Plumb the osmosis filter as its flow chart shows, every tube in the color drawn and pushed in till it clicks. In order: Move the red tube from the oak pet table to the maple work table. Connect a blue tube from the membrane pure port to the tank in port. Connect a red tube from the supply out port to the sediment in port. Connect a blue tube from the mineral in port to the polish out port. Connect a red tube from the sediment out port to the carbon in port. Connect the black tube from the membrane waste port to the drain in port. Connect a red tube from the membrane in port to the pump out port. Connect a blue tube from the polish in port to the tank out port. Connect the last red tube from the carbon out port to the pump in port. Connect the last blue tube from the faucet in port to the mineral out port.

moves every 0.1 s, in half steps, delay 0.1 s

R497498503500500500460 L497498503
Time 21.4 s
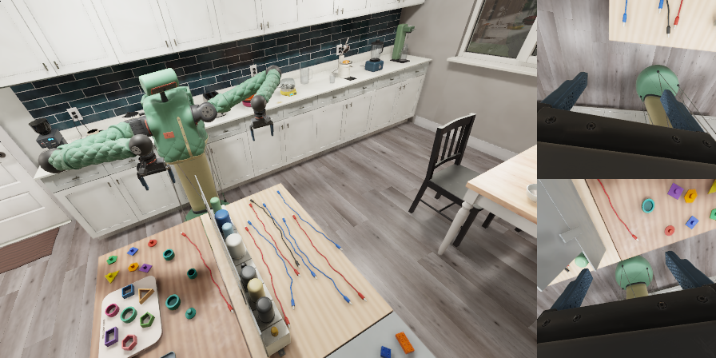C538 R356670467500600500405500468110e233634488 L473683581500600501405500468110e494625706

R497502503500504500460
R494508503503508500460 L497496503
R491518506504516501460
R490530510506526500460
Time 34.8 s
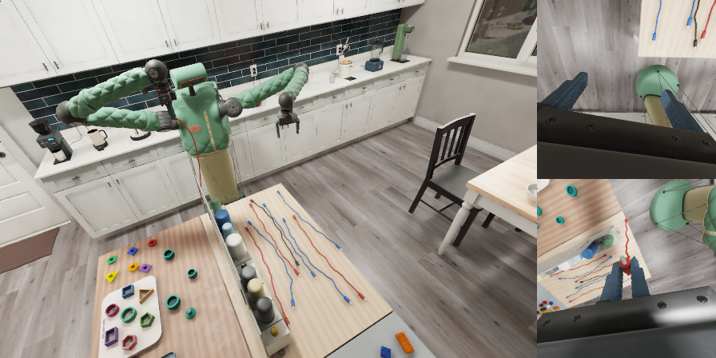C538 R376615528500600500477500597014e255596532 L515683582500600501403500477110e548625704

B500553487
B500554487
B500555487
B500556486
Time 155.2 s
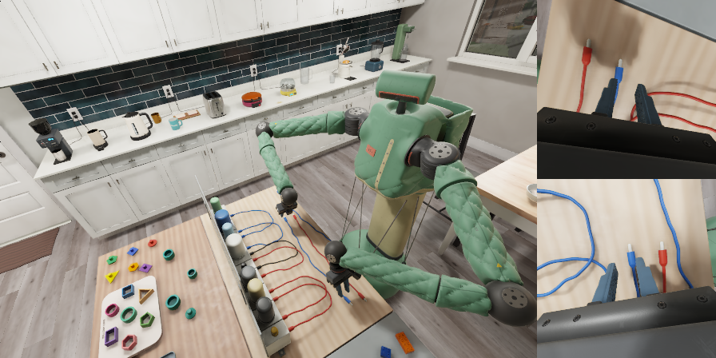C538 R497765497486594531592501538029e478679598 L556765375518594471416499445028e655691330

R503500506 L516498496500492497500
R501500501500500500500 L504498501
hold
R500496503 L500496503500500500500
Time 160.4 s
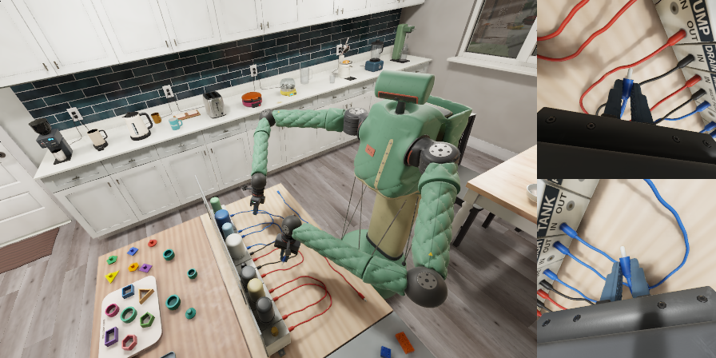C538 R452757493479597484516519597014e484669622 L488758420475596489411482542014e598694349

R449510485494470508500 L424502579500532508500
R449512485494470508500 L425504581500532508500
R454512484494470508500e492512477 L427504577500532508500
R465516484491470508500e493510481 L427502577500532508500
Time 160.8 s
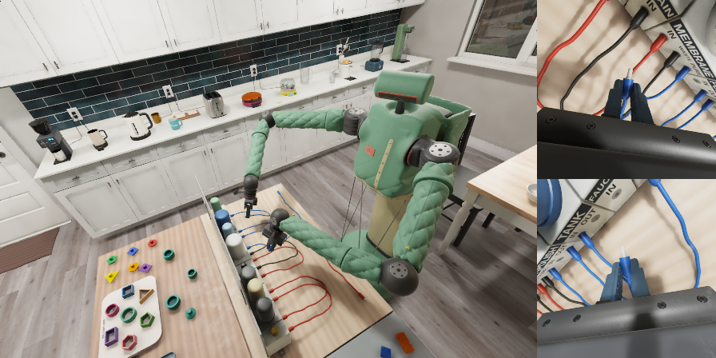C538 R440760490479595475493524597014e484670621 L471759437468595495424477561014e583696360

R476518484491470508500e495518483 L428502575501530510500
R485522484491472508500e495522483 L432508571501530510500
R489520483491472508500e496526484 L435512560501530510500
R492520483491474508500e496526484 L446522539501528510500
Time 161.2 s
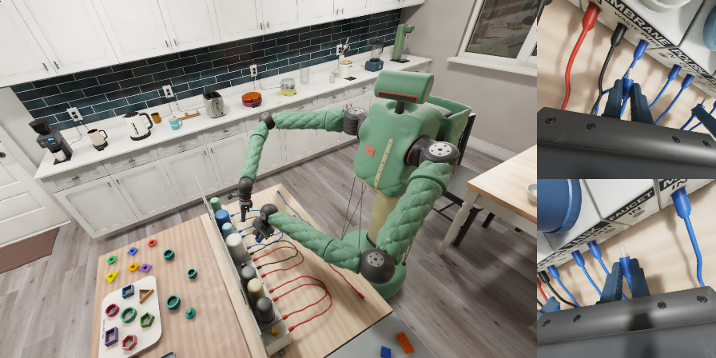C538 R435765486480592465471529591014e484673620 L456761453462593503441473576014e572698371

R493516487493480507500e496522484 L459530518500526511500
R497508491496488504500 L476528504501520510500
R501500496499494501500 L486518500501512507500
R504498499 L494506500500506503500
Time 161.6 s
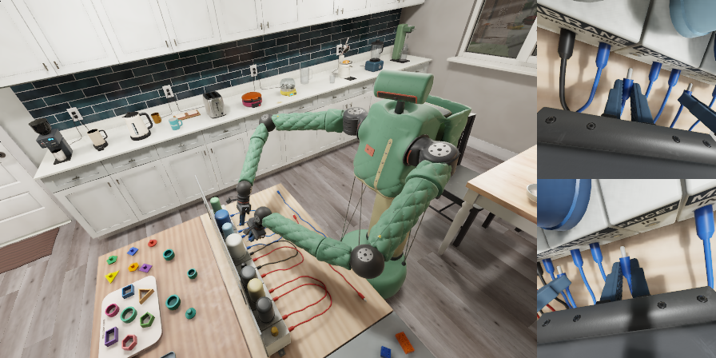C538 R433768484482589459459531586014e484675619 L447768457457590510456469585014e571701374

hold
hold
hold
hold
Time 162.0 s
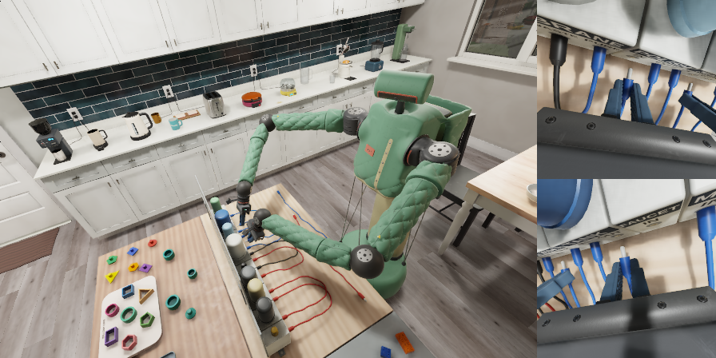C538 R433768484482589459458531586014e484675619 L446768457457590511458470585014e570701374

hold
R503496497 L504496496
R504496496
hold
R504496499 L504496499
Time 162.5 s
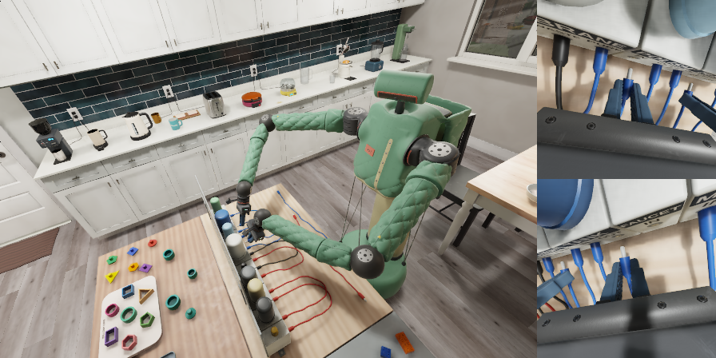C538 R433768484482589459458531586014e484675619 L447768456457590511458469585014e570701374

hold
hold
R500496497 L499496499501500501500
R496496496500498500500 L493496496
R490496493 L490496493
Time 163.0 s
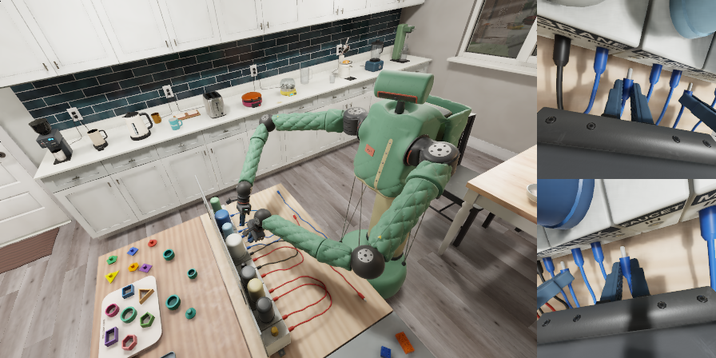C538 R433768483482589459458531585014e483675618 L446768456457589511458469585014e571701374

R486496491 L486496491499500501500
R485496490 L483496491
R485496490 L483496491
R483496488 L485496490
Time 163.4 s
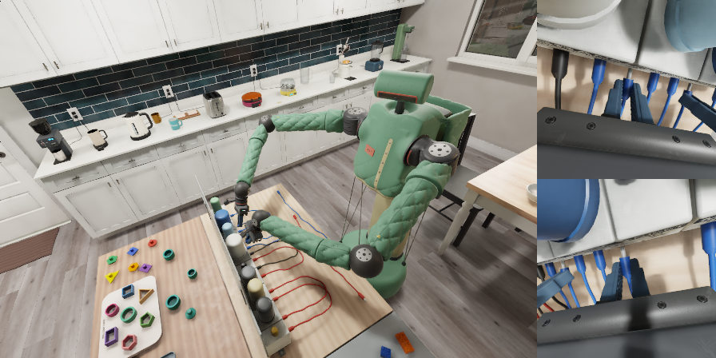C538 R429768482483589459458531585014e482676616 L443768455456589511458469585014e569701376

R482496490 L482496487
R485496490 L482496487
R486496491 L485494490
R482496490 L482494487
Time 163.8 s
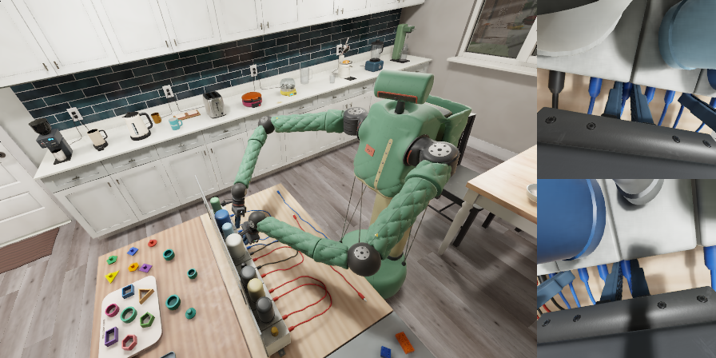C538 R427768480483590459458531585014e482676613 L440768453457590511458469586014e568700377

R479496490 L479494487
hold
R479496490
hold
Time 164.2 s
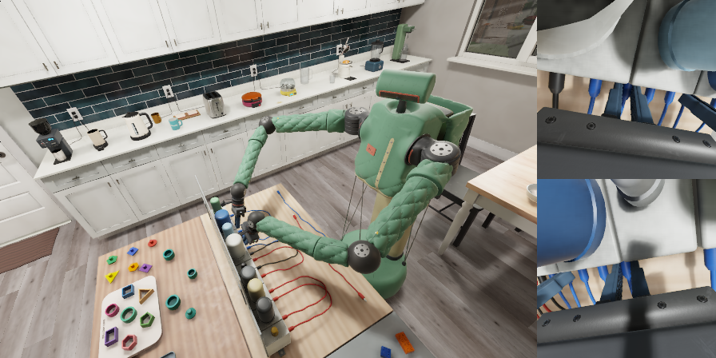C538 R427768480485590460458531585014e481677612 L440768453459590511458470586013e567701378

hold
R494496497 L494496494
R507496502 L507496499
R508496503 L508494500
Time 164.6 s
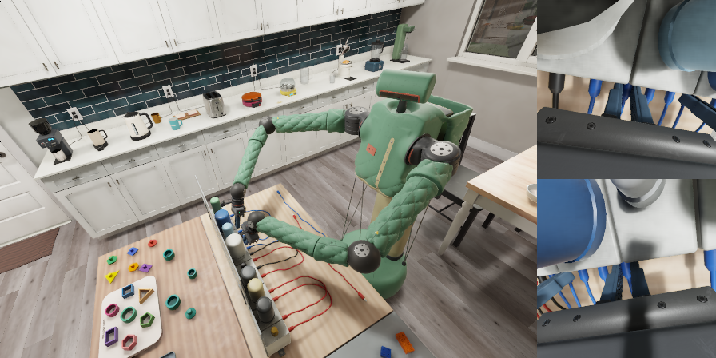C538 R426768480484590459458531585014e481677613 L440768453458590511458469586013e568700377

R504496501 L506494497
hold
hold
hold
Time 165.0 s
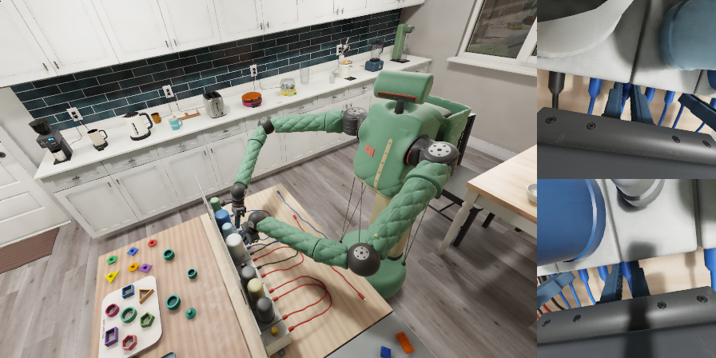C538 R426768480484590459458531585014e482676614 L440768453457590511458469585013e568700376

R503496500500500503510 L503494497500498503510
hold
hold
hold
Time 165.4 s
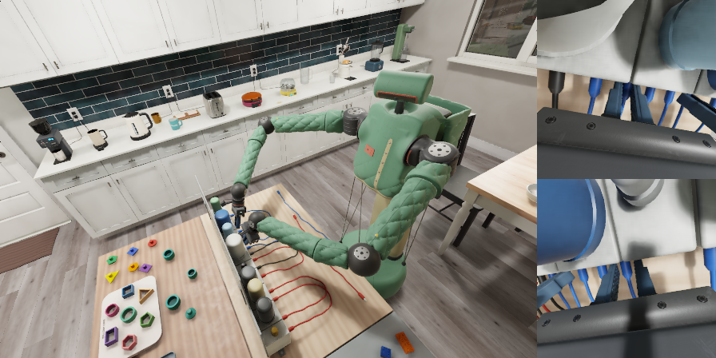C538 R427768480483590459457531585024e482676614 L440768453456589511458469585023e568700376

R504492501500504500477 L506494500499498501477
R504486504501508501500 L507488499497494500500
R504476507503516503500e495488489 L510476496497486500500
R504460513503524503500 L514464492496476499500
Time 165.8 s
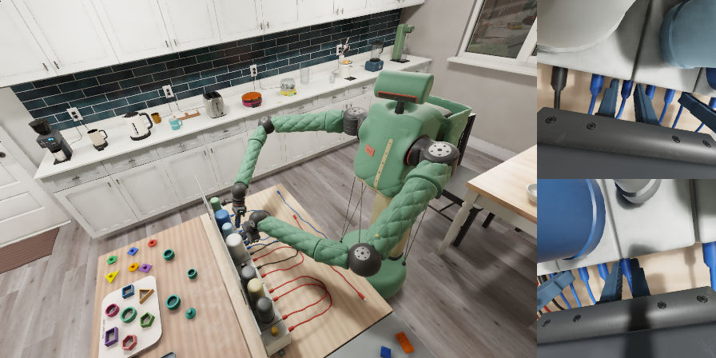C538 R427768481480590461461530587014e482675614 L440767453456589508454470584014e568700376

R508444520504532501514 L524450485496468499514
R515432527506538503500 L537436478494466497500
R531442526506538503500 L556444468494466497500
R548480515507536502500 L571480462496466496500
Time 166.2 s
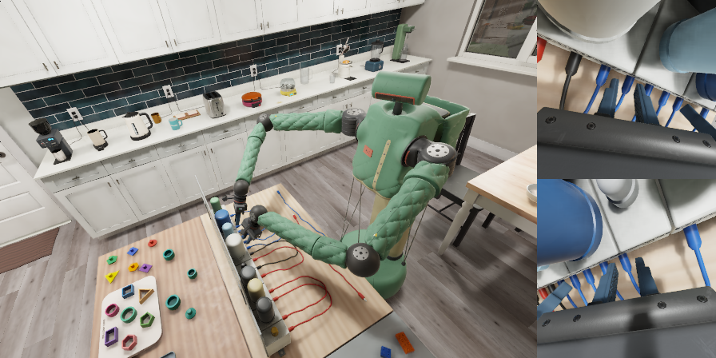C538 R430757485471590469482527595028e483670618 L447757450457590495436473572028e569694373

R555502511508536500500 L582504449497466494500
R559510510507534499500 L587510444496468493500
R566510511507534499500 L596510444496470493500
R575504514507534499500e493506481 L603504445497470494500
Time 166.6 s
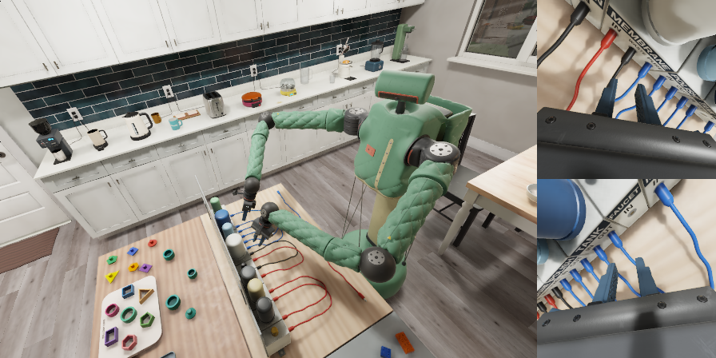C538 R440759487465592480504522597028e482671617 L463759440462591485422477558028e579695363

R578500514507534499500e492504477 L608502445497470494500
R576500513507534499500e491506473 L606500445497470494500
R575504511507534499500 L604504444497468494500
R573506513507534499500 L603506442497468494500
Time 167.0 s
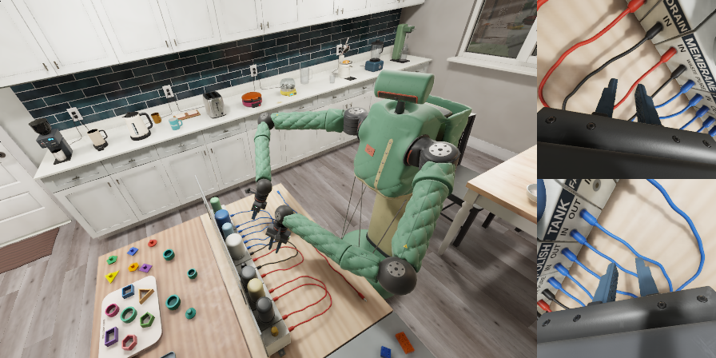C538 R456760490463593494529518594028e481671614 L484759428470592476410481540028e593695353

R571506513506534497500 L603506442499468493500
R572504514507534496500 L604504444499468493500
R573504513507534496500 L604504444499470493500
R573504513506534497500 L604504444499470493500
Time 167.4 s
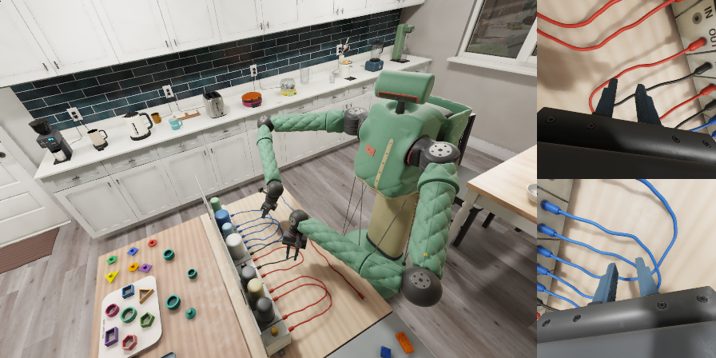C538 R470761493465593507551513585028e480674609 L505761417480593469403485518028e608696345

R575504514506534497500 L606506442499468493500
R572504514506534494500e492514469 L604504444499468493500
R573504513506534494500 L603504442502468493500
R573504513504534496500 L603504442502470493500
